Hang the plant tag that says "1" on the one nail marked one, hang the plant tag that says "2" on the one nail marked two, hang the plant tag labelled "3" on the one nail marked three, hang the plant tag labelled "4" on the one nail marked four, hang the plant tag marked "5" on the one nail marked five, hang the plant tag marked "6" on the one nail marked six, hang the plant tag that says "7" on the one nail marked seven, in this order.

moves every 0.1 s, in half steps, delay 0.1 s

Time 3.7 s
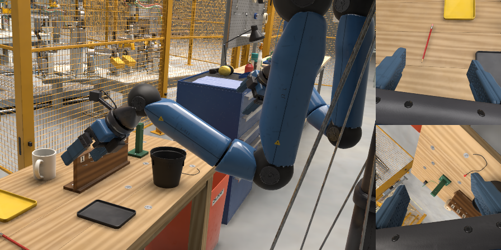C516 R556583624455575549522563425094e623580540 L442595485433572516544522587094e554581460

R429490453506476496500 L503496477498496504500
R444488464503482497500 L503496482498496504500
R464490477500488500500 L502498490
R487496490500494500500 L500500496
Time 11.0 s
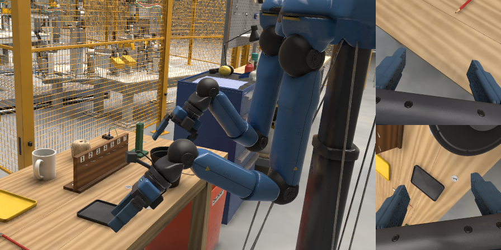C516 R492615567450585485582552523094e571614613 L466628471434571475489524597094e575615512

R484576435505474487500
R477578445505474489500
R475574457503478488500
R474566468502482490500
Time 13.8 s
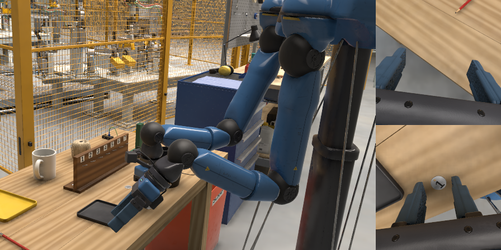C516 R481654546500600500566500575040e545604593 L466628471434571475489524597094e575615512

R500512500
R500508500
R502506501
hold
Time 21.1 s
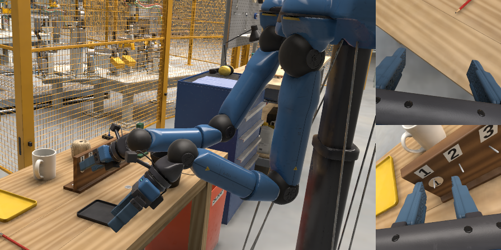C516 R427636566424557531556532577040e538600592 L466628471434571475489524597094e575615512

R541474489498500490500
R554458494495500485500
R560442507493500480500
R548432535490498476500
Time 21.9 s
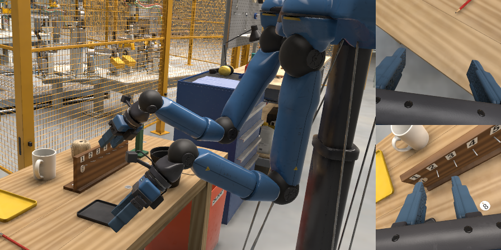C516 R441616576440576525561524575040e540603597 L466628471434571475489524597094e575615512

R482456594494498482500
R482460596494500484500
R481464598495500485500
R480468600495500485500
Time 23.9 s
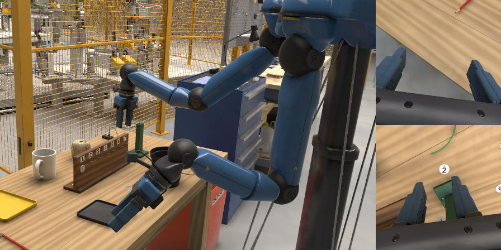C516 R442632669495600502563502577040e519588641 L466628471434571475489524597094e575615512

R507580505498498495500
R504560502499500497500
R500540500501500498500
R499520497
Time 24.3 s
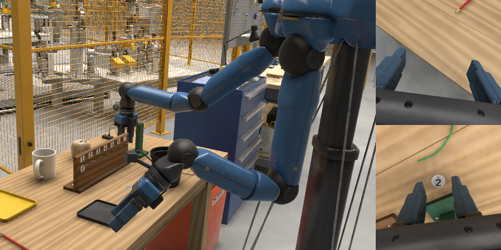C516 R444651671500600500563500578040e518587642 L466628471434571475489524597094e575615512

R500504500
hold
hold
R500498500
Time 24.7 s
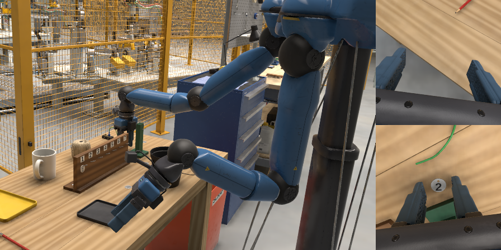C516 R444653670500600500563500578040e518587642 L466628471434571475489524597094e575615512

hold
hold
R500498500
hold
R500498500
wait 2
R500508500498502499496
R500516500
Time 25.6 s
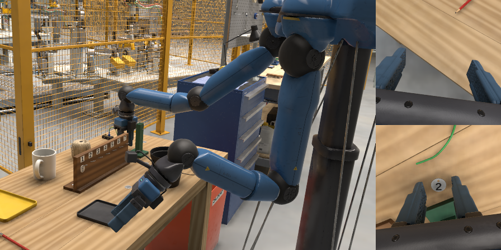C516 R443653670500600500563500578040e518587642 L466628471434571475489524597094e575615512

R500518500500502500496
R501514498
R501508498500500500496
R500506500
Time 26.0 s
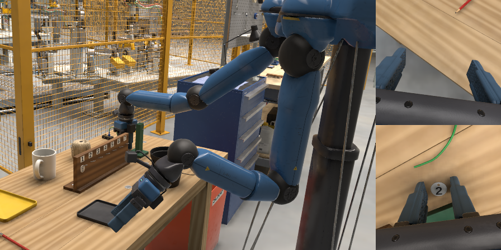C516 R443656670500600500564500577036e517586643 L466628471434571475489524597094e575615512

R500502500500500500496
hold
R502502501500500500496
hold
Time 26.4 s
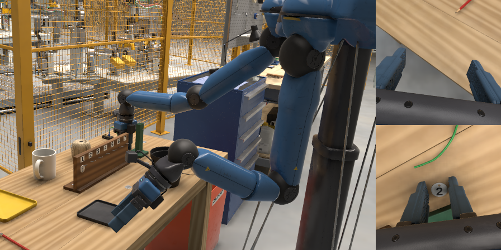C516 R443657670500600500564500577032e517585643 L466628471434571475489524597094e575615512

R502502501500500500496
hold
R502502501500500500496
hold
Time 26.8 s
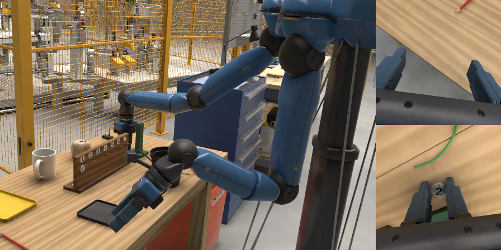C516 R443657670500600500564500577025e517586643 L466628471434571475489524597094e575615512

R500498500500500500496
R500480500500500500505
R499456497500498500500
R496432494500496500500
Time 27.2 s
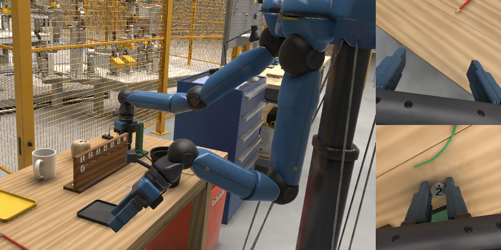C516 R443655670500600500564500577024e518586642 L466628471434571475489524597094e575615512

R492414488
R487406479500496500500
R481408468500494500500
R477412456501494503500
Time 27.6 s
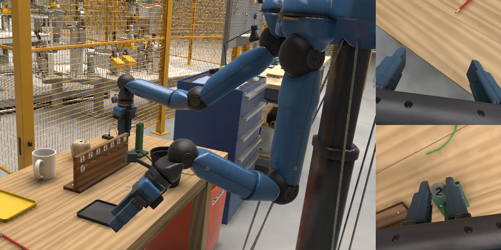C516 R442638668499600500562500579024e517586641 L466628471434571475489524597094e575615512

R475420444501494503500
R475430431502494505500
R475440420503494508500
R480456414504494510500
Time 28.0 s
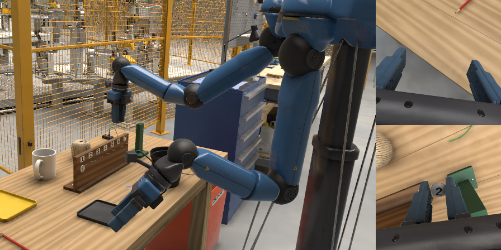C516 R436620655496600501558501582024e513583636 L466628471434571475489524597094e575615512

R484466409506494511500
R488478404505494513500
R491486401505494513500
R498494402507494514500
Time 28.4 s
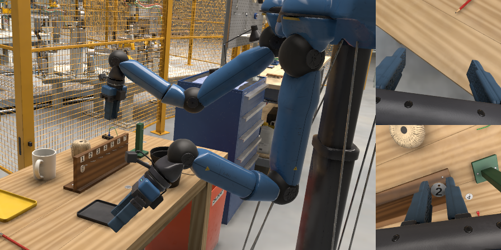C516 R432612635487599505554502584024e513585625 L466628471434571475489524597094e575615512

R502500401508494516500
R506506401508496518500
R510512402508496518500
R514516404509494519500
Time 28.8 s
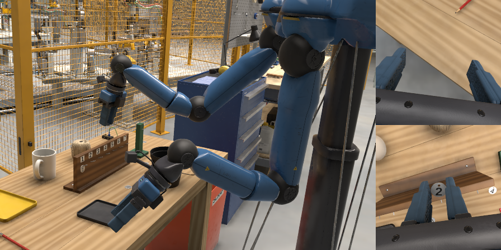C516 R433612613475596511550503587024e519591613 L466628471434571475489524597094e575615512

R518520406510494522500
R519526408513494525500
R520530411515494526500
R518532419515494528500
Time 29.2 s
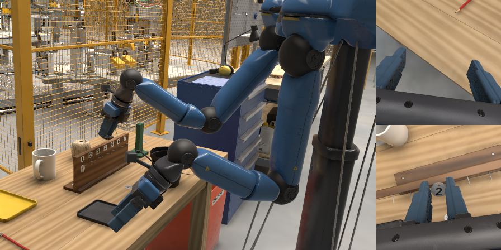C516 R436617592459590517546504589024e529598603 L466628471434571475489524597094e575615512

R514534430516494530500
R508534445517496531500
R502534460517496531500
R494530478515496528500
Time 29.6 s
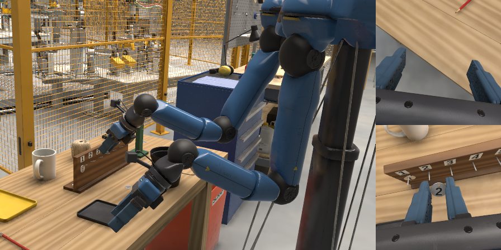C516 R439624576440575526542502591024e541604598 L466628471434571475489524597094e575615512

R487524490512496524500
R487516499509498519500
R490510502508498512500
R495506502504498506500
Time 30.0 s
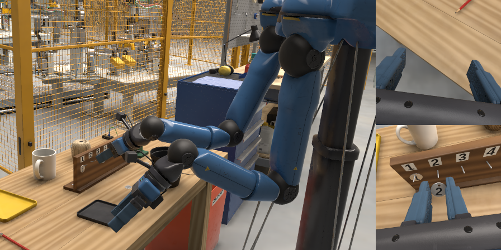C516 R437629573426560531540501592024e547606598 L466628471434571475489524597094e575615512

hold
R500500500
hold
R500500500
R492508503
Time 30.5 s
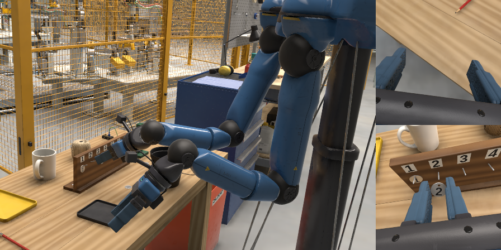C516 R436630573425557532539500592024e547606598 L466628471434571475489524597094e575615512

R482516506
R482514508
R487508505
hold
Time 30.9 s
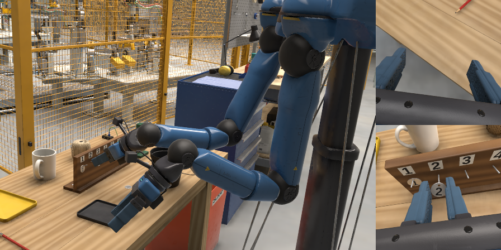C516 R433633575425558532539500592024e545605598 L466628471434571475489524597094e575615512

hold
R500498500
hold
hold
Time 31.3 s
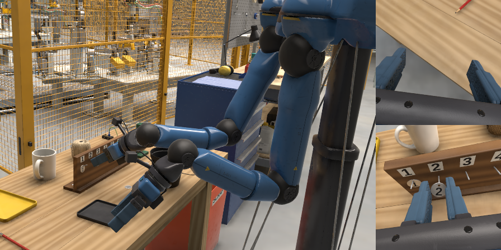C516 R433633575425558532539500592024e545605598 L466628471434571475489524597094e575615512

R497502503
R492504503
R490504504
R490504504
R492504503
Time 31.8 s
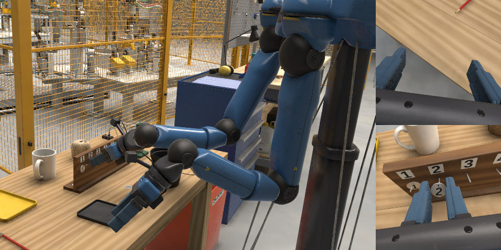C516 R431634575425557532539500592024e544605598 L466628471434571475489524597094e575615512

R494502504
hold
hold
R500500500
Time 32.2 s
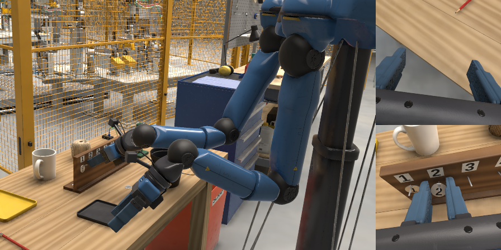C516 R430635576425558532539500592024e543604598 L466628471434571475489524597094e575615512

hold
hold
hold
R500500500500500500516
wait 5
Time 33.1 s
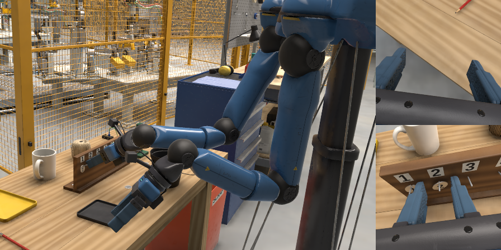C516 R429635576425558532539500592040e543604598 L466628471434571475489524597094e575615512

hold
hold
R519490495496500500500
R541478489489502500500
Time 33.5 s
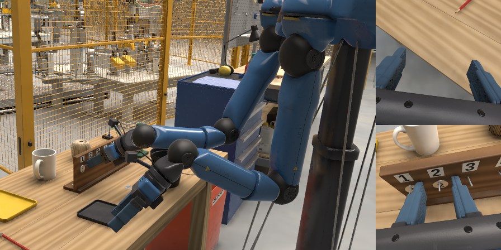C516 R430635576425558531539500592040e543604598 L466628471434571475489524597094e575615512

R561468489484504498500
R574462494480504496500
R583460504480506496500
R586460516479506493500
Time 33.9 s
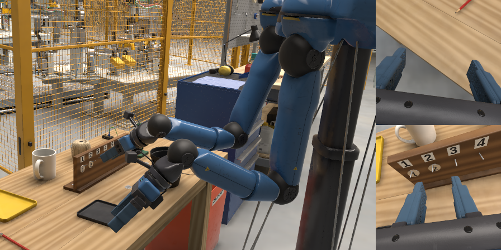C516 R444627574426563525541512590040e551608601 L466628471434571475489524597094e575615512

R586462527480506492500
R584466537480508492500
R582474547480510490500
R582480553483508489500
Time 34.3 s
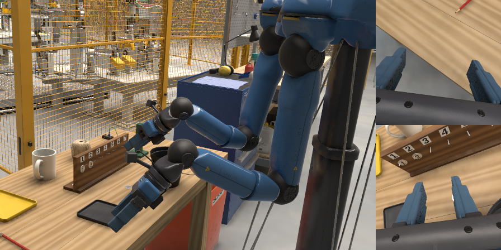C516 R463619581431570518547523585040e563613608 L466628471434571475489524597094e575615512

R581486560483508489500
R577492565484510487500
R576500568485510485500
R572506571485510485500
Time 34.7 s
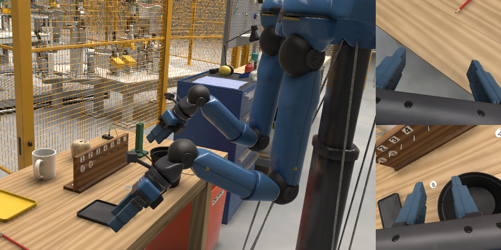C516 R481616594439578513554529579040e574615616 L466628471434571475489524597094e575615512

R569514574485512483500
R566522575486512481500
R564528574486512481500
R562536575487514479500
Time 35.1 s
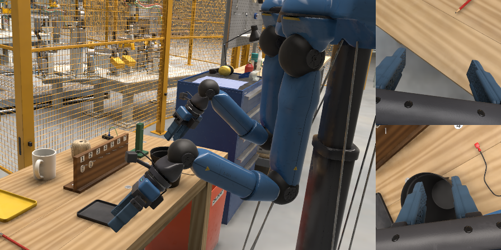C516 R496620610450586507564531571040e587615622 L466628471434571475489524597094e575615512

R558544574490514478500
R553550570490514476500
R550558568491514475500
R545564564492514473500
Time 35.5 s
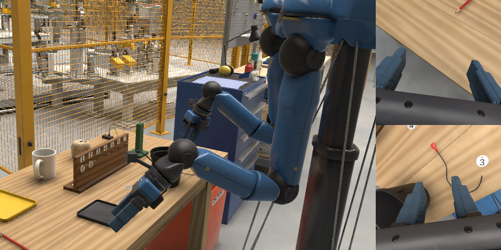C516 R508630626466594503575525561040e598613619 L466628471434571475489524597094e575615512

R537568557493516471500
R528570546495516470500
R519564532496514472500
R511552520497512475500
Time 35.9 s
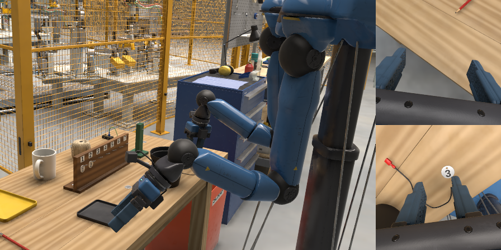C516 R516645637487599500586511550040e596613615 L466628471434571475489524597094e575615512

R507538509500510480500
R503524503501506487500
R502510501
hold
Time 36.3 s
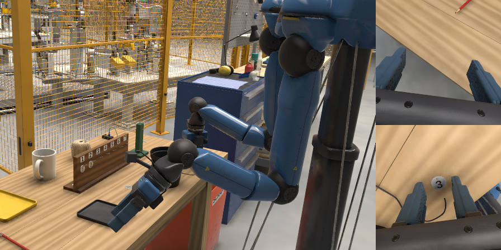C516 R517653639500600500589500545040e591614616 L466628471434571475489524597094e575615512

hold
hold
R500510500500498500496
R501518498500496500500
R501516498500498500496
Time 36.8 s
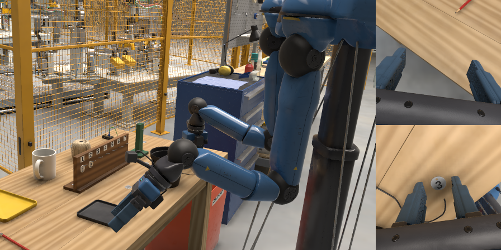C516 R517654639500600500589500546040e591614616 L466628471434571475489524597094e575615512

R500512500
R500508500500500500496
R500506500
R500504500500500500496
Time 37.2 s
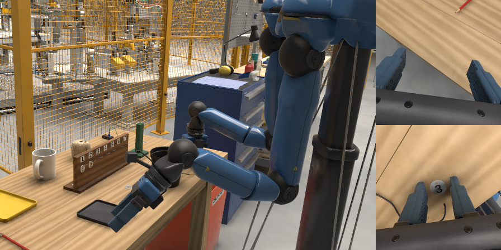C516 R517657639500600500589500546036e592614616 L466628471434571475489524597094e575615512

hold
R497504501500500500496
hold
R500504500500500500496
